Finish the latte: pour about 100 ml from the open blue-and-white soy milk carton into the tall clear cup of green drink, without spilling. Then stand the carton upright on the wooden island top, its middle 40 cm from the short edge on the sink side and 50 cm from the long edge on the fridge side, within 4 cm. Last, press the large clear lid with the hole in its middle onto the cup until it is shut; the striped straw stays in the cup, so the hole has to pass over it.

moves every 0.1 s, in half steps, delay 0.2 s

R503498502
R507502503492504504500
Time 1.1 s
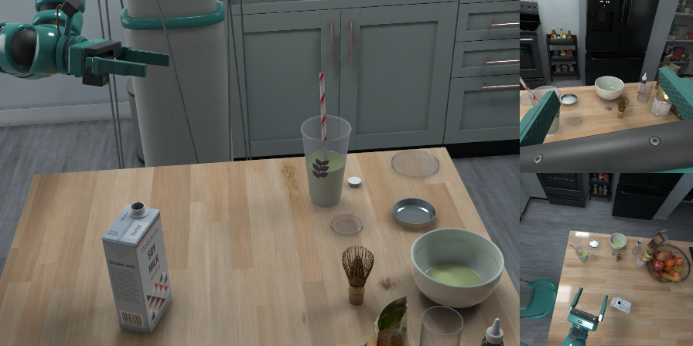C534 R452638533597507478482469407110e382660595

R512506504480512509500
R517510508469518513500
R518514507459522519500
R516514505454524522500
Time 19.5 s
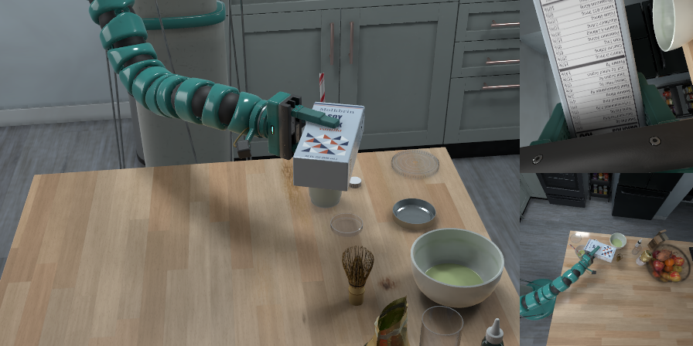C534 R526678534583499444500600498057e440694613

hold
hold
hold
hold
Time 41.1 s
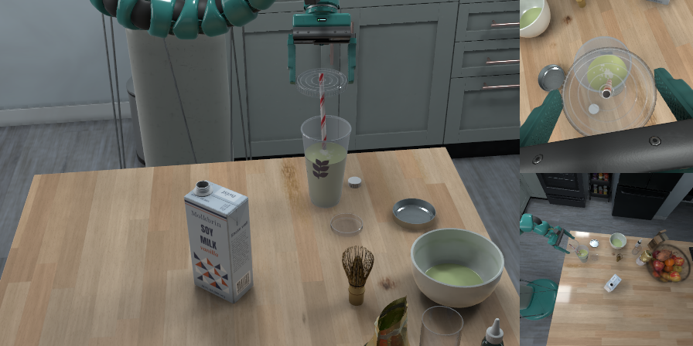C534 R522673579496575433400500506101e489655650

R499520469
R501526457
R502528456
R501528457
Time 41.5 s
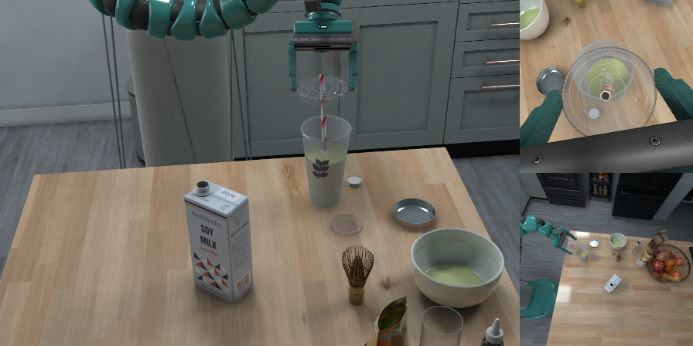C534 R523676574495575434400500507101e489656647

R501526460
R501522467
R500522477
R499522492
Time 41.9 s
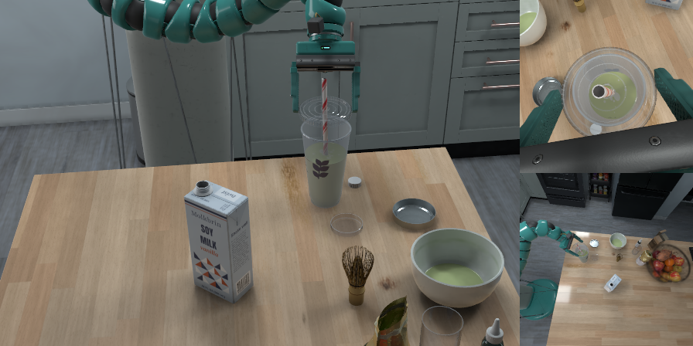C534 R523683565495575434400500507101e487657639

R498522499
R499518502
R499516502
R499514502
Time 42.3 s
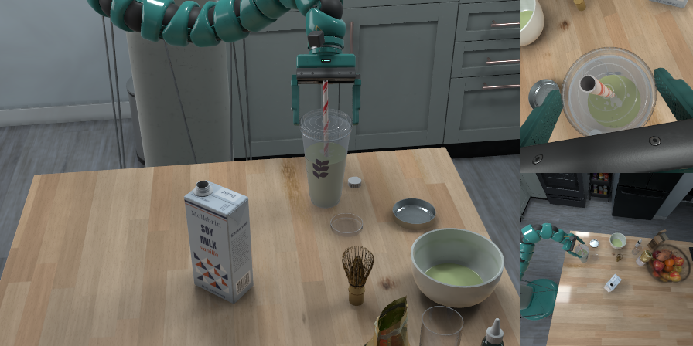C534 R523688563496575434400500506101e486660637

R500514500
R500514500
R502518504
hold
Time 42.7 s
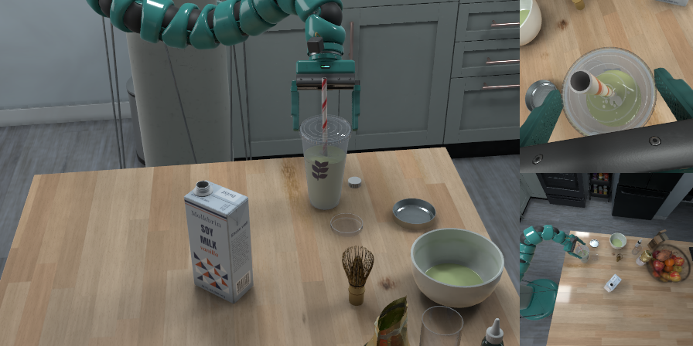C534 R523690562496574433400500507101e486662637

hold
hold
R502510504
R502502504
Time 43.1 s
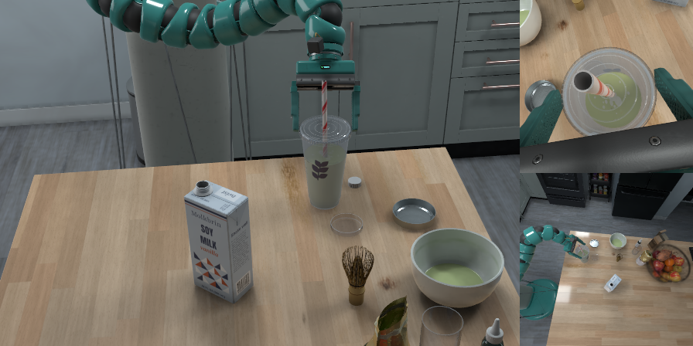C534 R523690562495574433400500507101e486662637

R501494506
R502488507
hold
hold
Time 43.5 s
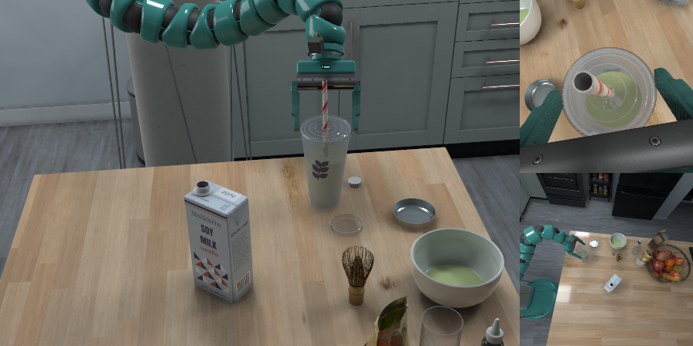C534 R523690562496575433400500506101e486662637

hold
R498498503
R498504503500500500510
hold
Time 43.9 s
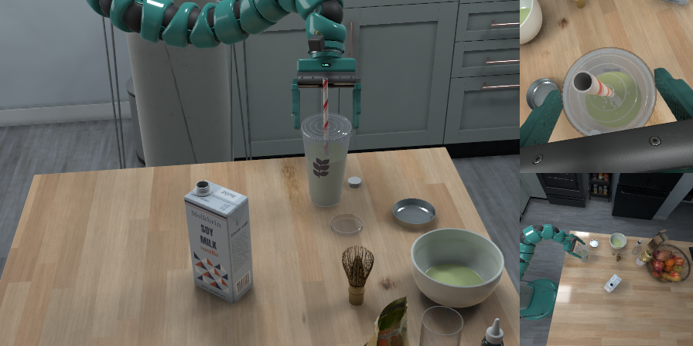C534 R524689563496575434400500506101e486661637

hold
R499498502
hold
hold
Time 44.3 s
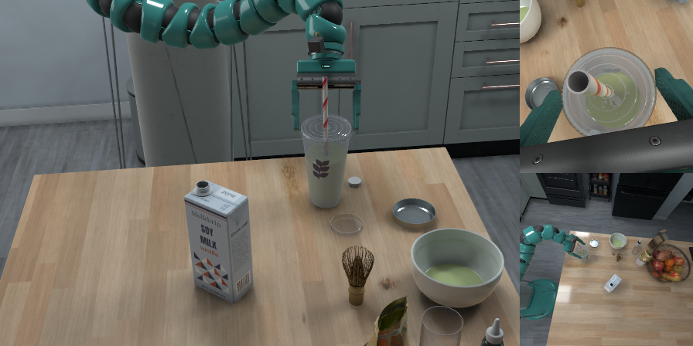C534 R523690563496575434400500506110e486662637

R499498504
R499486514
R501472524
R502458527497500500500
